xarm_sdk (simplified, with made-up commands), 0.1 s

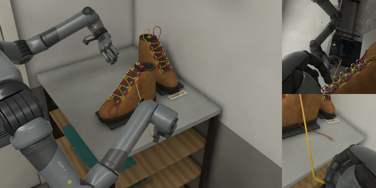R 526 -263 86, -17 21 -96, 92 39 -8, 0, tips 17 39 108, 24 52 110, 6 44 68, -13 41 60. L 613 127 210, 34 -59 -73, 60 73 -32, 6, tips 17 -31 108, 25 -62 109, 6 -44 74, -13 -41 67. Base. Camera -100 -944 951, 51 64 -58, 78 -62 0
right.set_servo_cartesian([525.8, -262.7, 85.6, -175.5, -14.8, 111.6])
right.set_gripper_position(0)
right.move_thumb(16.9, 39.3, 107.6)
right.move_index(24.3, 51.9, 109.5)
right.move_middle(5.6, 43.9, 67.8)
right.move_ring(-13.4, 41.4, 59.9)
left.set_servo_cartesian([613.4, 126.7, 209.9, -156.6, 37.3, 155.3])
left.set_gripper_position(49)
left.move_thumb(16.8, -30.7, 107.7)
left.move_index(25.3, -62.0, 109.1)
left.move_middle(5.6, -43.5, 74.4)
left.move_ring(-13.1, -40.6, 67.0)
base.move(0.0, 0.0, 0.0)

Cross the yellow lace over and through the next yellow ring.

right.set_servo_cartesian([505.6, -277.1, 45.9, -179.2, -4.9, 114.8])
right.move_thumb(17.9, 43.3, 105.6)
right.move_index(24.3, 46.9, 106.5)
right.move_middle(5.6, 43.9, 64.8)
right.move_ring(-13.3, 42.4, 58.1)
left.set_servo_cartesian([613.3, 127.1, 210.0, -156.7, 37.3, 155.3])
left.set_gripper_position(51)
left.move_thumb(16.8, -30.5, 107.7)
left.move_index(25.1, -62.1, 109.0)
left.move_middle(5.6, -43.5, 74.5)
left.move_ring(-13.4, -40.6, 67.1)
